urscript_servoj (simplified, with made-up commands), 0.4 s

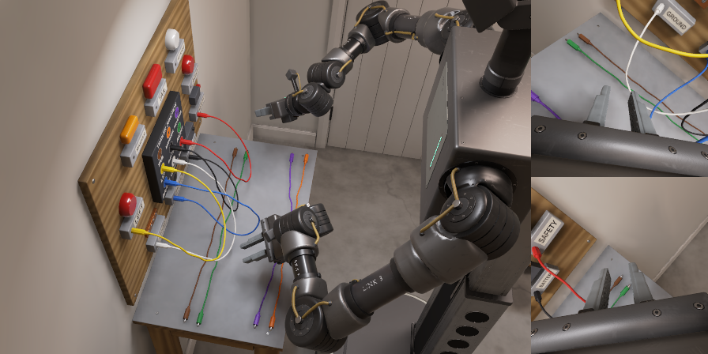R joints 46 50 -79 115 -17 -80 -46, 557 -320 1024, 74 -27 -62, -54 -78 -31, 28. L joints 40 22 -74 107 -63 -97 -18, 507 137 972, 76 18 -63, 38 -90 20, 28. Torso joints 929. Base. Camera 329 861 2198, 11 -62 -78, -98 -20 1
right: servoj([0.8098, 0.8696, -1.3720, 2.0102, -0.3004, -1.4012, -0.8015])
right: rq_move(190)
left: servoj([0.6976, 0.3808, -1.2921, 1.8711, -1.0938, -1.6985, -0.3121])
left: rq_move(190)
set_torso([0.929])
set_base([0.000, 0.000, 0.0000])

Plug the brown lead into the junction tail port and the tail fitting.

right: servoj([0.7089, 0.6160, -1.3145, 1.6644, -0.3107, -1.5616, -0.8234])
left: servoj([0.9451, 0.3735, -1.6462, 1.5281, -1.0412, -1.4257, -0.1160])
